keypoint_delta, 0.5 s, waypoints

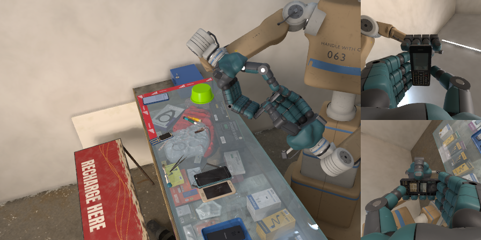R 185 633 905, 67 56 -48, -63 78 4, 84, tips 0 -55 180, 43 55 183, 14 56 183, -14 56 183, -43 55 183. L 219 653 883, -65 -56 51, -42 -29 -86, 49, tips 0 39 180, 43 -37 183, 14 -37 183, -14 -37 183, -43 -37 183. Camera 1037, -8 61 79, 99 12 0

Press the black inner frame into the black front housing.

R499499501496504501502497501t500499500i500499500m500499500r500499500l500499500 L498497501507504514495496488t500481496i500509498m500509498r500509498l500509498
